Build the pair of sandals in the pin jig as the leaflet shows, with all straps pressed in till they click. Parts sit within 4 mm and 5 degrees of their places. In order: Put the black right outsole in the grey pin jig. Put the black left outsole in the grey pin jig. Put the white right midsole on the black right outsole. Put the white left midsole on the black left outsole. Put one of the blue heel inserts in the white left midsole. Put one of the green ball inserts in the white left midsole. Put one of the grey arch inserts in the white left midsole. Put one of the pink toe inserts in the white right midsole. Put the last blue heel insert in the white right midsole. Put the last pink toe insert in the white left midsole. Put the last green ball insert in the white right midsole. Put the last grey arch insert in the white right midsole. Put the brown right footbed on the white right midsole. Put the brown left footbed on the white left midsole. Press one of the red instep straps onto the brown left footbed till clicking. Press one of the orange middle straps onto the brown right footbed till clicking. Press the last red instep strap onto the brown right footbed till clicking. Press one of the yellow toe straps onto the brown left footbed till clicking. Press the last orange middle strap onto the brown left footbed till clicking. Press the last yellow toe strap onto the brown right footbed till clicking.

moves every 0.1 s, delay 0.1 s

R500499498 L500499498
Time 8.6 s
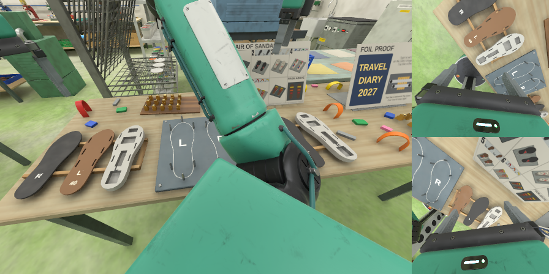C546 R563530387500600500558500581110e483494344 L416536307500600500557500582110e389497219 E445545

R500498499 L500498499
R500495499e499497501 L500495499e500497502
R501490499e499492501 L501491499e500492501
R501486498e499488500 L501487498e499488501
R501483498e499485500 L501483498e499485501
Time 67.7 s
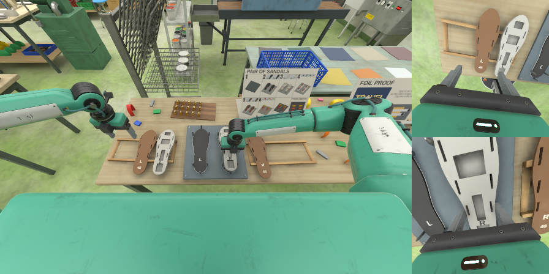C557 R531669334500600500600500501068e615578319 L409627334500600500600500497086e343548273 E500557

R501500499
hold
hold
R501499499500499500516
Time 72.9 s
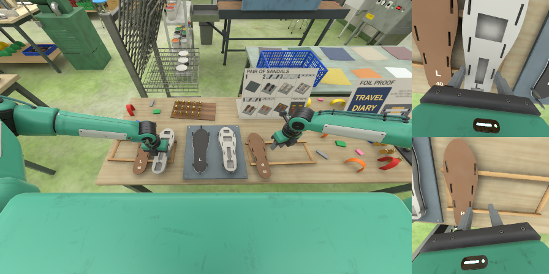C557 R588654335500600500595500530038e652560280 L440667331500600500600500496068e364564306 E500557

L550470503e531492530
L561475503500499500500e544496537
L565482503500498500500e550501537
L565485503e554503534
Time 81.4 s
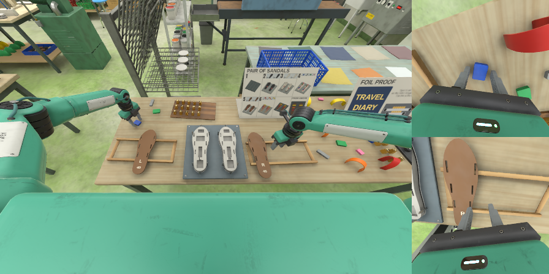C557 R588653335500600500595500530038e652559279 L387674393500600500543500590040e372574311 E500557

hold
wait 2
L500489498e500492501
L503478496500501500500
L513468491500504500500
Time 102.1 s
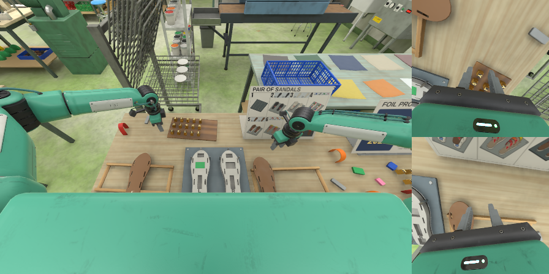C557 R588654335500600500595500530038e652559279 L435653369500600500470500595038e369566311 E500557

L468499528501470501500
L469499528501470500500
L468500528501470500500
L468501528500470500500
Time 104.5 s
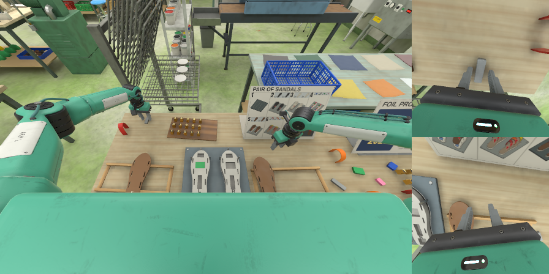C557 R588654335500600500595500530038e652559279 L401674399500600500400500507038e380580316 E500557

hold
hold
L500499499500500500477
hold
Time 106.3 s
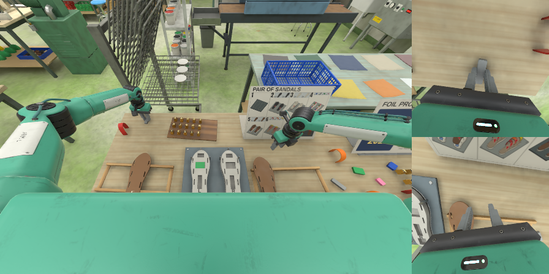C557 R588654335500600500595500530038e652559279 L402674399500600500400500507019e381581316 E500557

L507467490501508500500e486479496
L515466481500515500500
L522472472500522500500
L528480467500528500500
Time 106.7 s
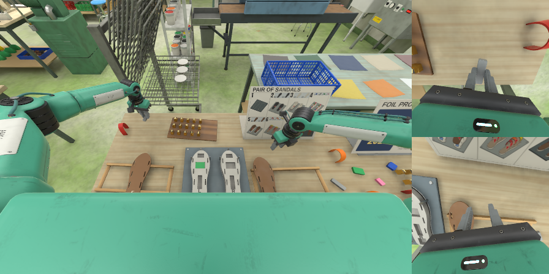C557 R588654335500600500595500530038e652559279 L406662394500600500403500522019e374573314 E500557

L530488464499530500500
L531493464499530500500
L530496463499530499500
L531497463500531499500
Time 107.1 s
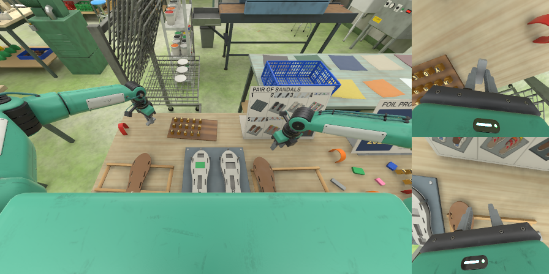C557 R588654335500600500595500530038e652559279 L419658380499600500421499561019e368569309 E500557

L530496464500530500500
L531496464500530500500e501496502
L531496464499530500500e502495503
L531497463499531500500e503496504
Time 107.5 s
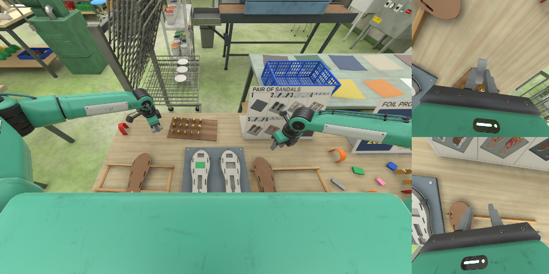C557 R588654335500600500595500530038e652559280 L432656365499600501455499589019e366567308 E500557

L531497463499531499500
L531497463500530499500
L530496464500530500500
L531496464500530500500
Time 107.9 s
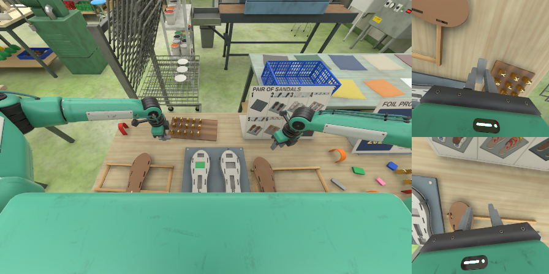C557 R588653335500600500595500530038e652559279 L445655349500600500498500600019e367566309 E500557

L531496464500530500500
L530497464500530500500
L530497463499530500500e518500515
L530496464499530500500e521498517
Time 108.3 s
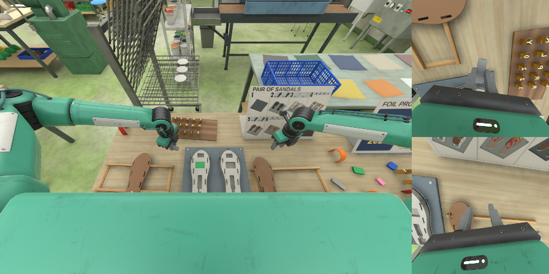C557 R588654335500600500595500530038e652559279 L458654335499600501541500591019e372566314 E500557

L531496464500531499500e526499518
L530497464500530499500
L530497463500530500500
L530497464500530500500
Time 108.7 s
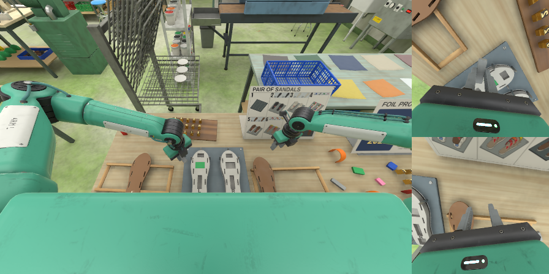C557 R588654335500600500595500530038e652559280 L471653320500600501577500564019e382566321 E500557

L531498464499530500500
L530500465499529500500
L528505466500528500500
L525510468500526499500
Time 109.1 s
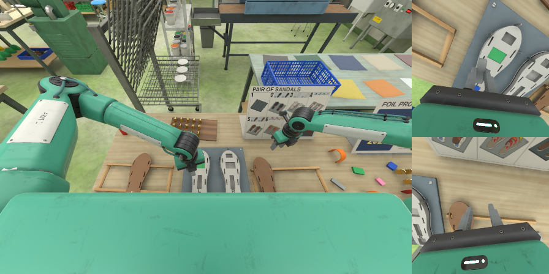C557 R587654335500600500595500530038e652559280 L484653305499600500597501525019e398568329 E500557

L518517476500519499500e532511508
L511521485500512500500e522513504
L505521493e511513501
L501516498
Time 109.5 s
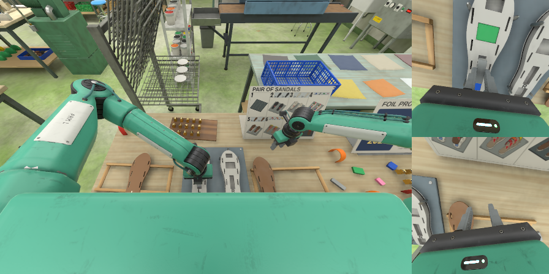C557 R587654335500600500595500530038e651560280 L491661297499600500600501500019e411573333 E500557

L498509499
L499502499
hold
hold
hold
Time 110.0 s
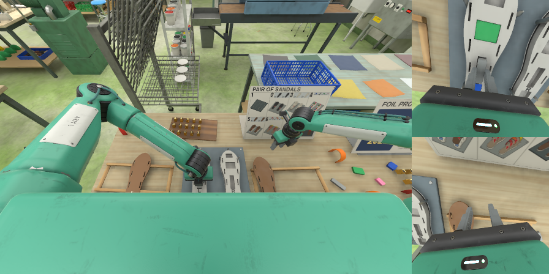C557 R587654335500600500595500530038e651559280 L491664296499600500600501500019e413576333 E500557

hold
L498499500
L498500500
hold
hold
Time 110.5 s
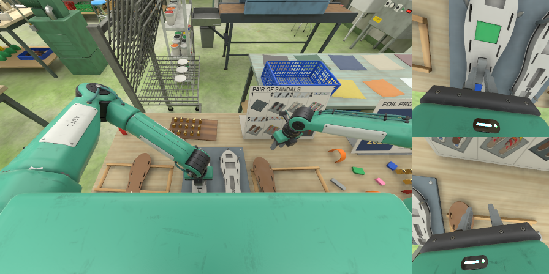C557 R587654335500600500595500530038e651559280 L491664297499600500600501501019e412576333 E500557

hold
hold
L499499499
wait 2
L499500499
L499502498
L499503498
L499504498
L499504498
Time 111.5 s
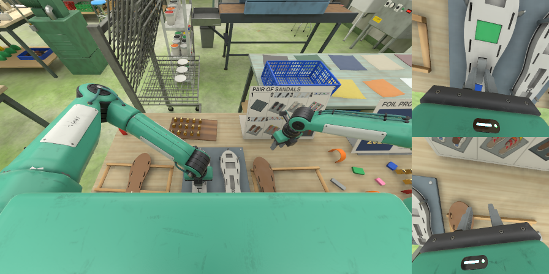C557 R587654335500600500595500530038e651559280 L491665297500600500600500501019e413577332 E500557

L499504499
L499503499
L499503499
hold
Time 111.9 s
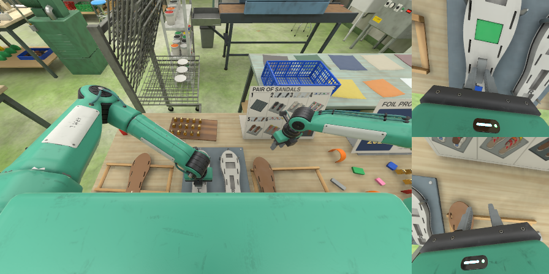C557 R587654335500600500595500530038e651559280 L491667296499600500600501501019e413578332 E500557

hold
hold
L499499499500501499510
L499500499500501499509
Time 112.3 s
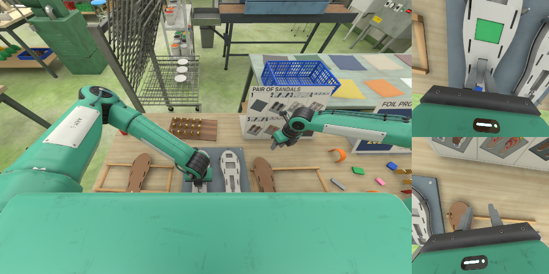C557 R587654335500600500595500530038e651559280 L491667296499600500600501501019e413578332 E500557

L499500499500500500500
hold
R500494499 L499493499
R500485499 L499483499
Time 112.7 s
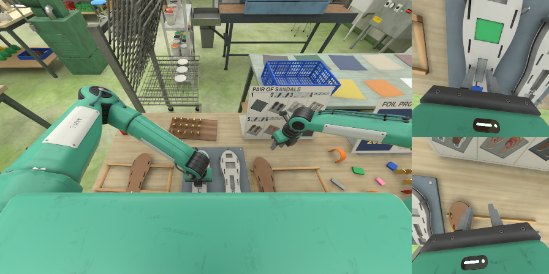C557 R587654335500600500595500530038e651559280 L491667296500600500600500500028e413578332 E500557

R507479496500503500514 L494474504500500500524
R519478492500507500500 L485471511
R534482489500511500500 L471473522500499500500
R546489485500515500500 L456478533
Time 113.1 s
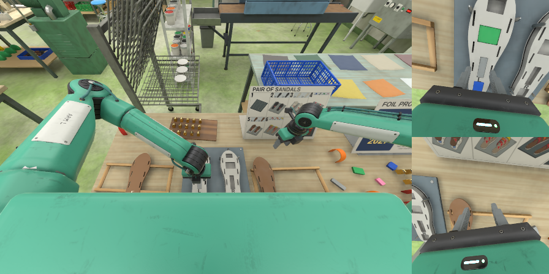C557 R591647334500600500597500525052e654557274 L488658298500600500600500500052e408571332 E500557

R553496483500518500500 L447484541500498500500
R555500483500519500500 L443489544
R555502483500519499500 L443493545500499500500e447475468
R557504482500519499500 L443494546500499500500
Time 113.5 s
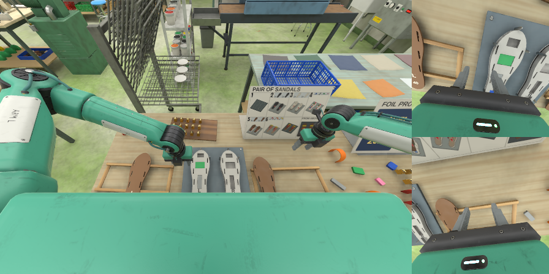C557 R613644328499600500600501501052e660557254 L468651315500600500600500502052e383559323 E500557

R557504482500519499500 L443494546501498500500
R556504483500519500500 L443495545
R555504483500519500500 L443495545500499501500
R556504483500519499500e499502476 L442495545500499501500e479493478
